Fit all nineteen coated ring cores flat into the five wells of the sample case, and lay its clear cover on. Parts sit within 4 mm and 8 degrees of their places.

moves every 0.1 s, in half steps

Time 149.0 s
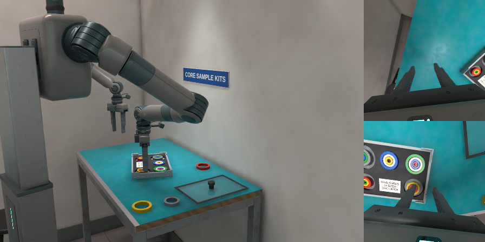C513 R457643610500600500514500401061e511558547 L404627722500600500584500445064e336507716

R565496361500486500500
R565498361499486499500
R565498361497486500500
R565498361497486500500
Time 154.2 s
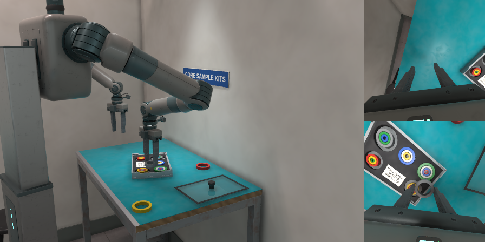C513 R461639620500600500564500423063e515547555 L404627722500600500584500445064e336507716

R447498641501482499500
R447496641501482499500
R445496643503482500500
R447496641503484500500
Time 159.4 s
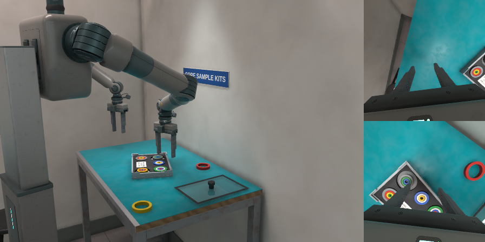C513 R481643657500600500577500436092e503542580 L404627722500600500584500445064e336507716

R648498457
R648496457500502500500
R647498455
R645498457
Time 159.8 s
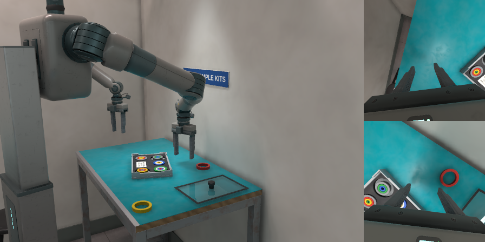C513 R505643650500600500577500436092e510540572 L404627722500600500584500445064e336507716

R637502460
R612506470
R585512478
R549514488
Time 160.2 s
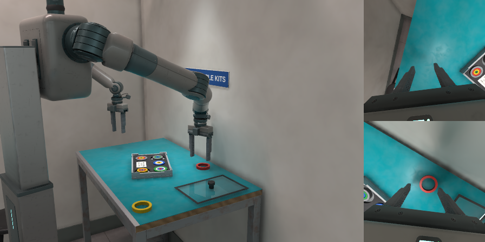C513 R524644645499600500576501436092e512540569 L404627722500600500584500445064e336507716

R525514496
hold
hold
hold
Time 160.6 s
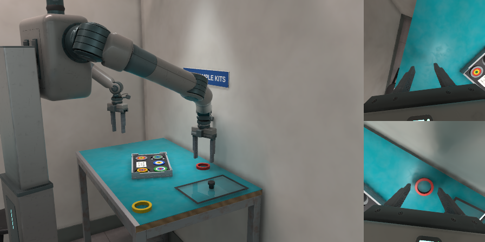C513 R528646645500600500577500436092e511541570 L404627722500600500584500445064e336507716

hold
R498510496
R498522496
R498534496
R498536496
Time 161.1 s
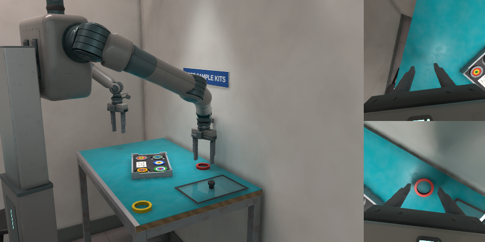C513 R528649645500600500577500436092e510542570 L404627722500600500584500445064e336507716

R500530497
R498522496
hold
hold
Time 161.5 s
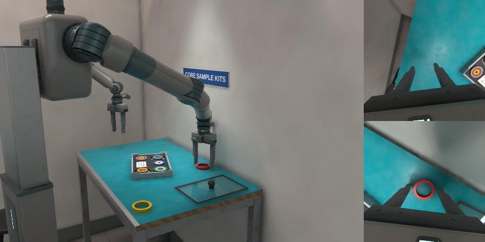C513 R527653645500600500576500436092e508545572 L404627722500600500584500445064e336507716

R500500497
R500498497499500499468
hold
hold
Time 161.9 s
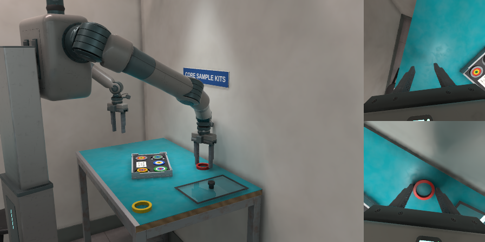C513 R528654645500600500576500436072e507545572 L404627722500600500584500445064e336507716

hold
hold
hold
R500482497
R497464497
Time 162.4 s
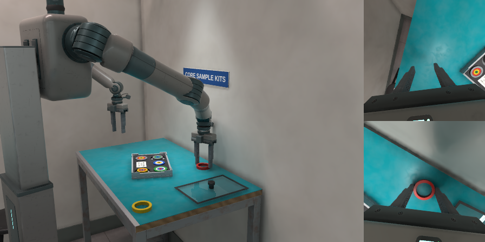C513 R528653645500600499576499436073e507545572 L404627722500600500584500445064e336507716

R487434493
R468414487
R432422476501498501500
R395444466e535480450
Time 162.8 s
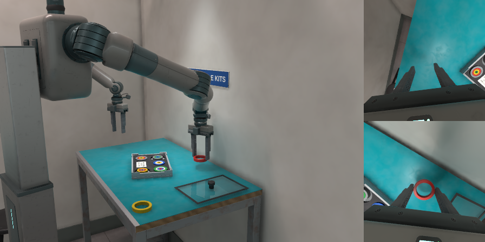C513 R522641643501600500577499436073e514538567 L404627722500600500584500445064e336507716

R365472458500496503500
R354486455
R351494456499496501500
R352498454499496501500
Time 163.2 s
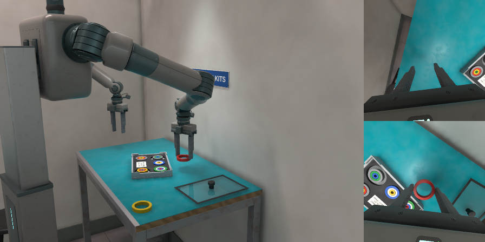C513 R499639637501600500578499437073e517538560 L404627722500600500584500445064e336507716

R349500454
R351500453499496501500
R349498454
R352498454500496500500
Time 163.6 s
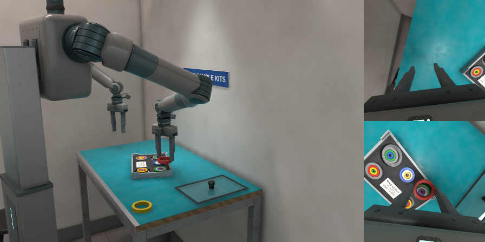C513 R476639630501600500579499439073e515542560 L404627722500600500584500445064e336507716

R354502455501496501500
R362506458501496501500
R390516467
R421522474499498501500
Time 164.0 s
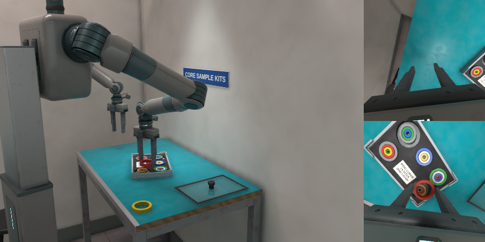C513 R455641624501600500580500440073e511548564 L404627722500600500584500445064e336507716

R454524485499498501500
R478518491
R491512495
hold
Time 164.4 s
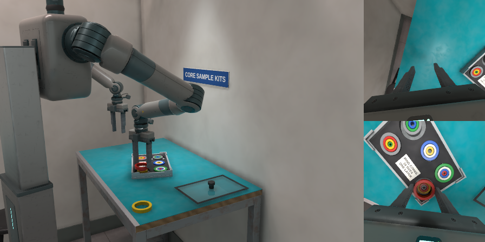C513 R451644623500600499581500441073e508551565 L404627722500600500584500445064e336507716

R500500497
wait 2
R501504499
R500510500
R500518500
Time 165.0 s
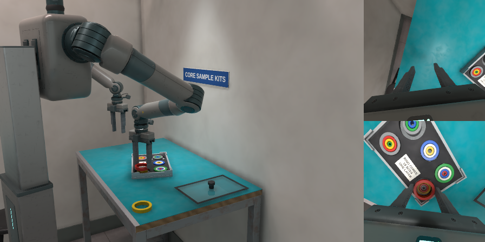C513 R451645623500600499581500441073e507552565 L404627722500600500584500445064e336507716

R500520500
R500520497
R500518497
R500516497
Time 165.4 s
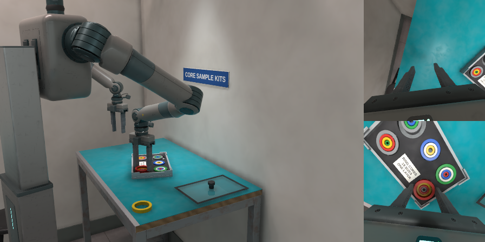C513 R451648623500600499581500441073e506553565 L404627722500600500584500445064e336507716

R500514497
R500510497
hold
hold
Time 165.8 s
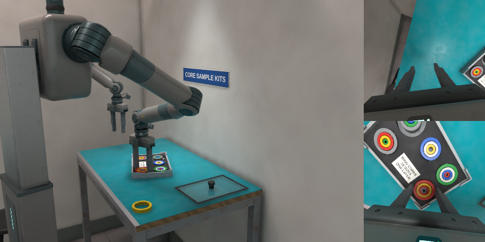C513 R451650623500600500581500441073e506554565 L404627722500600500584500445064e336507716

R500502497500500500510
R500502497500500500505
hold
hold
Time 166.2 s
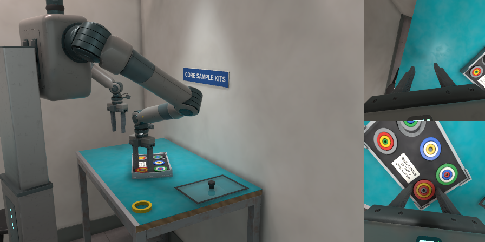C513 R451650623500600500581500441077e506554564 L404627722500600500584500445064e336507716

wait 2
R499490499
R500476494
R503460470501502499500
R506450440501504499500
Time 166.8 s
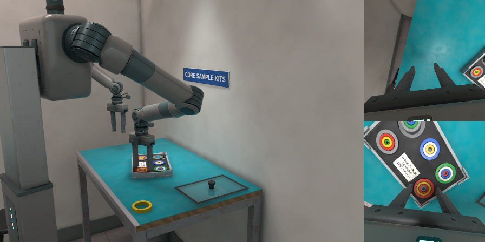C513 R451647621500600500580500441078e507553564 L404627722500600500584500445064e336507716

R507460403500506500500
R509476378500508500520
R510490362500508500500
R509496357500508500500
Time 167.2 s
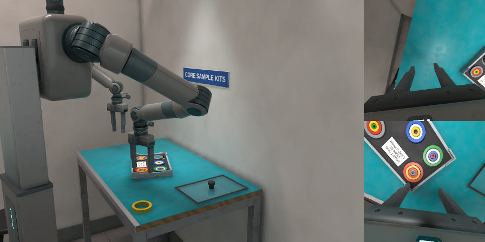C513 R453643603500600501578500437098e514552551 L404627722500600500584500445064e336507716

R511498355497508500500
R511498358497508500500
R511500355499510501500
R511500355500510500500
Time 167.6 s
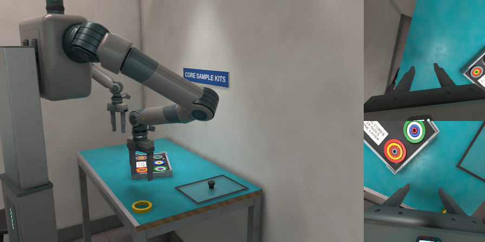C513 R455643580500600500575500434098e518552532 L404627722500600500584500445064e336507716

R511500355500510500500
R509498357500508500500
R509498357500508500500
R511498358500508500500
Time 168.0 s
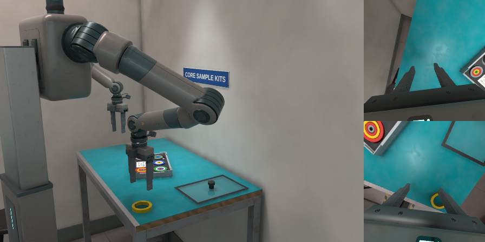C513 R457643558500600501572500430098e519550510 L404627722500600500584500445064e336507716

R511502361499508499500
R511504372499508499500
R508510399
R510514430500504500500
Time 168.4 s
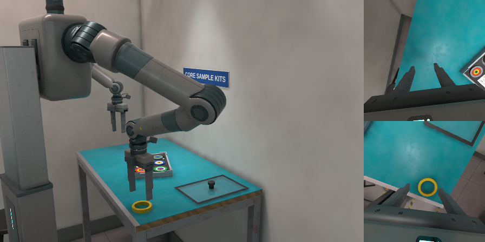C513 R458644539500600500569500427098e517544489 L404626722500600500584500445064e336507716

R507516460
R506514484500502500500
hold
hold
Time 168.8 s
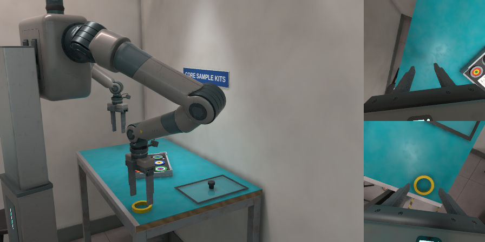C513 R459646536500600500568500427098e516543484 L404627722500600500584500445064e337507716

R499500499
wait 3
R499500499
R497500500
hold
hold
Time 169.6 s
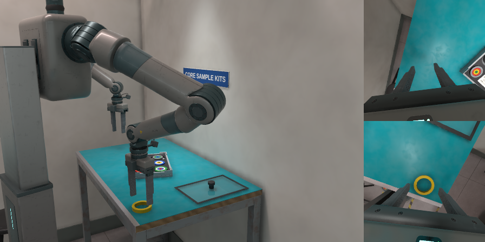C513 R459646536500600500568500427098e516543484 L404627722500600500584500445064e336507716

R499500499
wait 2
R499510499
R499522499
R497534500
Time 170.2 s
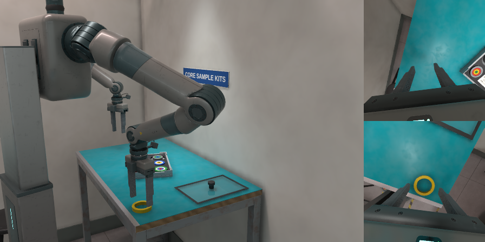C513 R459648536500600500568500427098e516544485 L404627722500600500584500445064e336507716

R497536500
R497530500
R497522497
R497512497
